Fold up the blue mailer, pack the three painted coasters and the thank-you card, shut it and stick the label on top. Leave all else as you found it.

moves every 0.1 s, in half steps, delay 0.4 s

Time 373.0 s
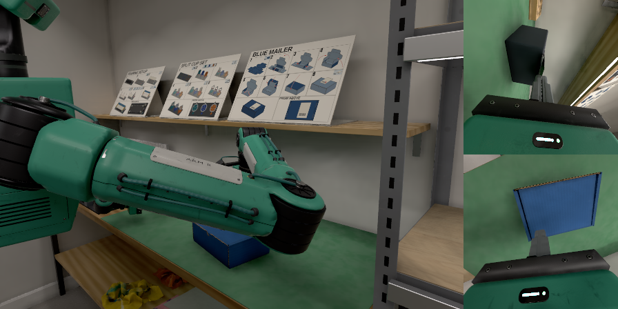C511 R509584465490599514445483582000e521547367 L426598552589508546507400504000e316529554

hold
hold
hold
L499496496
L506496487500502500500
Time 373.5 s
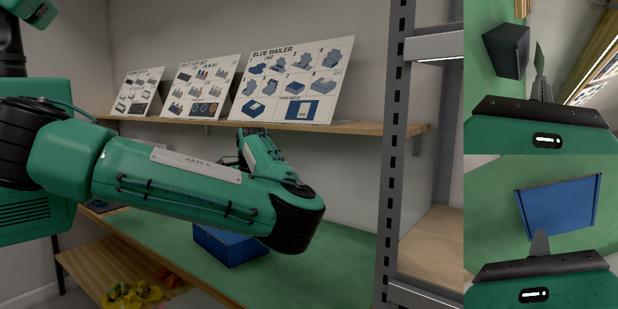C511 R509584465490599514445483582000e521547367 L423585551588509546508400504000e308521551

L536492456500506504500
L564486423497508506500
L576484407497508506500e573546529
L576488405498510504500e587546531
L576490405500510504500
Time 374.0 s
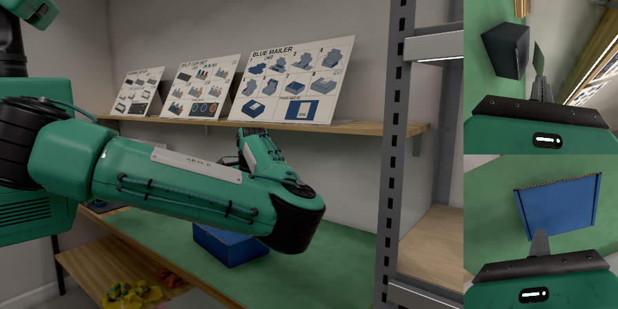C511 R509584465490599514445483582000e521547367 L424585550589508545507400504000e308522551

L576494405499510506500
L574496402497508506500
L574498402498508504500e624558505
L574500404500508504500e629552498
L574500404499510506500e626548487
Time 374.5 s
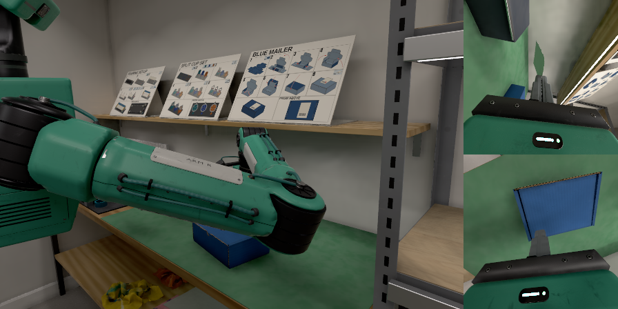C511 R509584465490599514445483582000e521547367 L443583528592514538513401505000e328533558

L572502404497510506500e622546477
L572504402498508504500e623546467
L570506404498506504500e622544457
L566512405498506504500e613542447
L559532411e596548443
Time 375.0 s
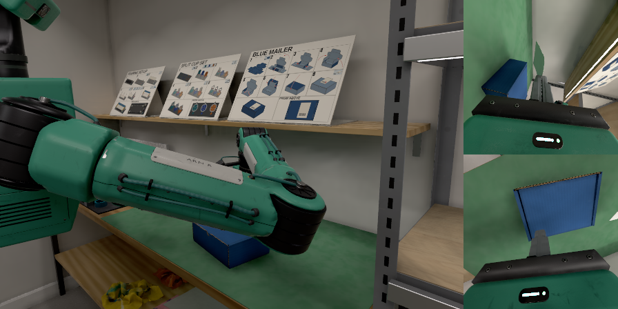C511 R509584465490599514445483582000e521547367 L464583503594519530518402505000e360549558

L546544425e572548442
L521530456
L504508486
hold
hold
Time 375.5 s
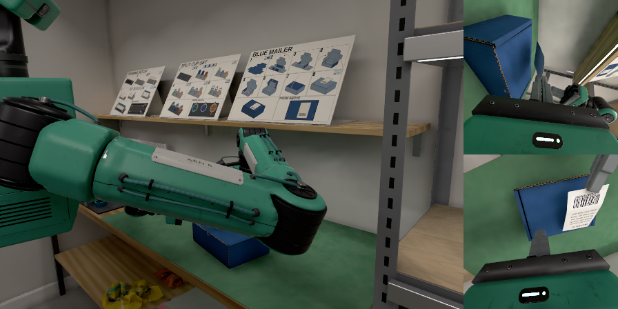C511 R509584465490599514445483582000e521547367 L483587477594522524522403506000e391561546

hold
hold
L498500502
hold
hold
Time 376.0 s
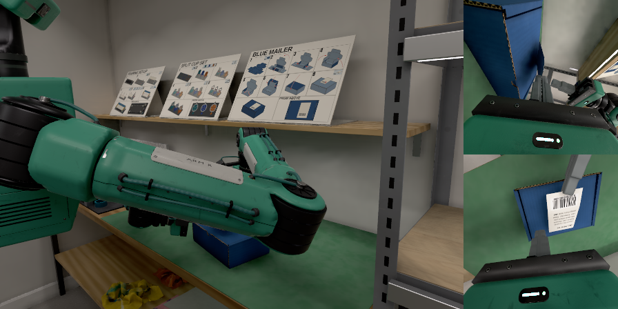C511 R509584465490599514445483582000e521547367 L486592472594523524522403506000e396565541

hold
R492504529491500493500 L498502500
R486514561481500488500 L498504500
R481528572480500485500 L498506502
R480540564485500488500 L498508502
R480554546493500493500 L498506498
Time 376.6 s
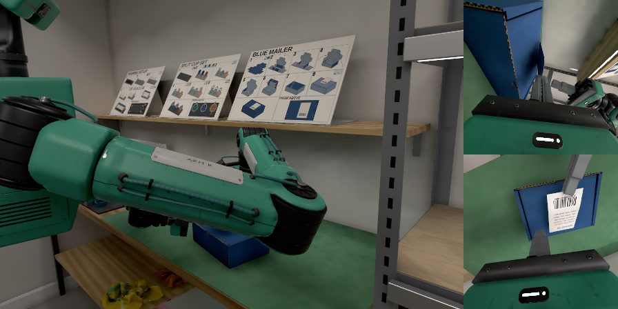C511 R509584465490599514445483582000e521547367 L486592472594523524522403506000e395565542

R482562532 L499506496
R488552515 L499506496
R494534503 L500506498500500500513
R498514500
hold
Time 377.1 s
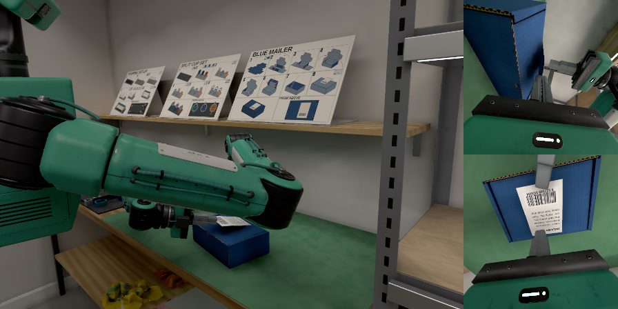C511 R505594481499600500444500583000e517548389 L486594473594523524522403506000e395566541

hold
hold
hold
L494498499
L471496492
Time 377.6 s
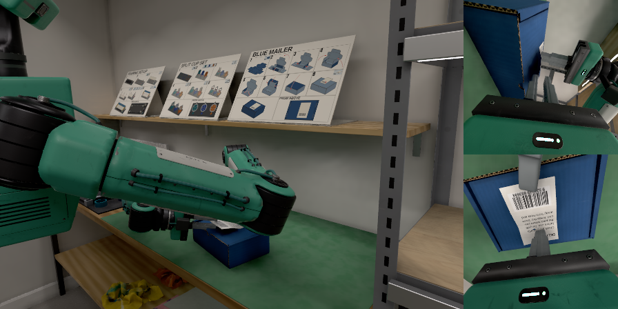C511 R504601483500600501444500583000e515551391 L486595472594523524522403506013e394567541

R495508495 L443492491e477504509
R478490483 L422478511e456490527
R459476471e508492487 L423462539e432470548
R461482473 L430458560502506498500e412444560
R472504480 L439458571502512498500e393420567
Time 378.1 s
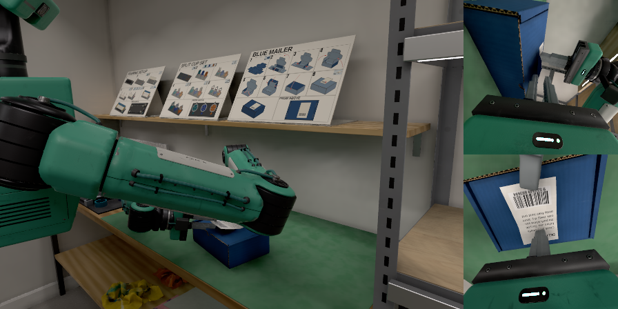C511 R504601483500600501444500583000e515551391 L484595472594523524522403506013e393567541

R485520490 L450464578500520500500e375400563
R495522495 L458468579500526500540
R496514498 L460468580502530500540
R493506495 L462468580502532500540
R474488481 L467468585500532500540
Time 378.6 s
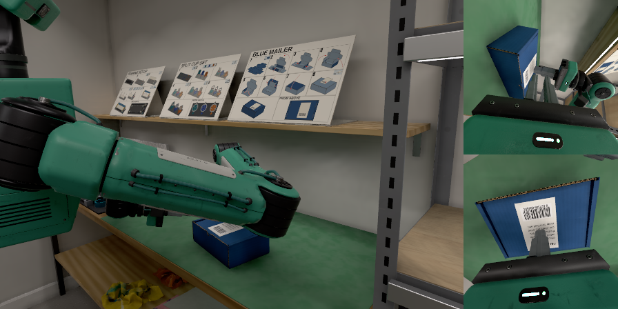C511 R496599478500600500444500583000e516551388 L465587483595522520522403504013e373557554

R458472469 L474470581500528500540
R461482471 L482480550502518502526
R474506479
R487522488 L502500498
R495522495
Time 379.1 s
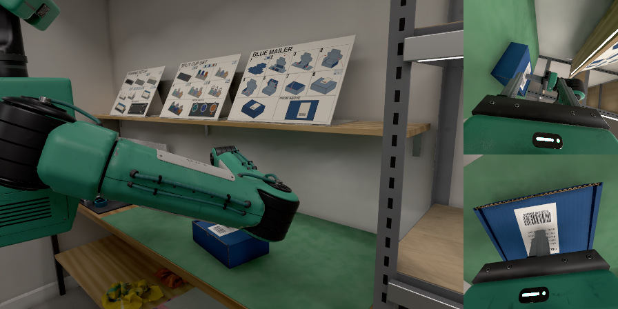C511 R494600476500600500444500583000e516552387 L455578505597522494522402499084e333530560

R496514498
hold
hold
hold
hold
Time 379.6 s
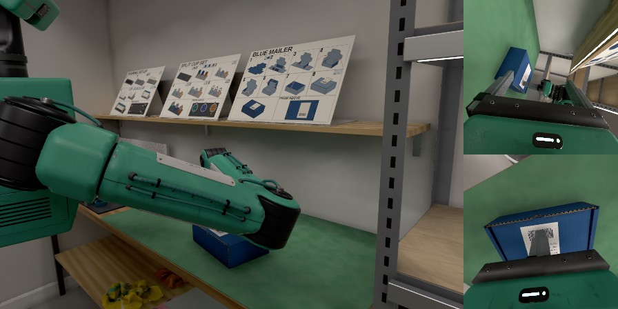C511 R487601472500600500444500583000e515555384 L453576512596523487522403497110e324526558

hold
L500498496
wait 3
R504456497
R517410494504500500500
R544398485514500500500
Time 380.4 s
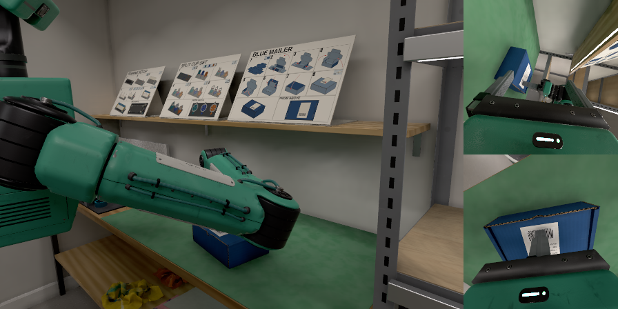C511 R487601472500600500444500583000e515555384 L453576512596523487522403497110e324526558

R568416468522500501540e529462427
R576434443528500503540e526474390
R566448419530502506540
R558466406529502510540
R551476410527502509540
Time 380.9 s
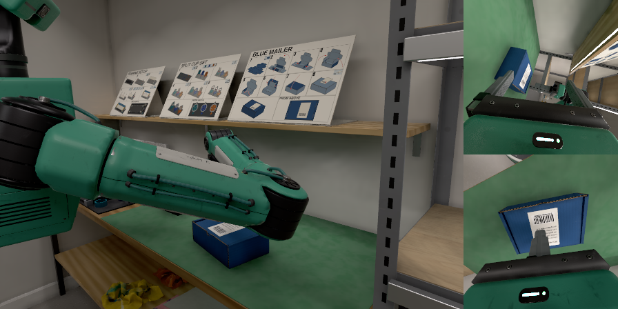C511 R494585470500600507444495583000e518549381 L452576512597523487522403497110e324526558

R531488441517500506540 L498498498
R509496479506500501522
hold
hold
hold
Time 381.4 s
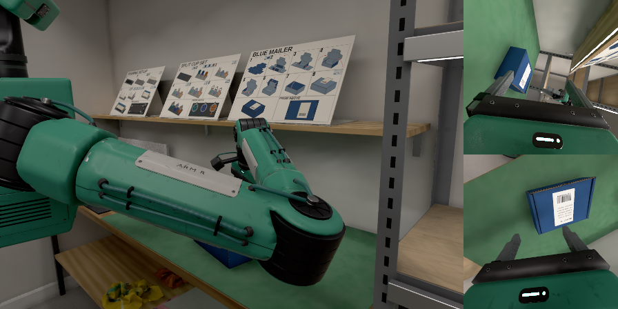C511 R511574449495595532447470579098e521546345 L453576511596523487522403496110e324526558

hold
hold
hold
hold
hold
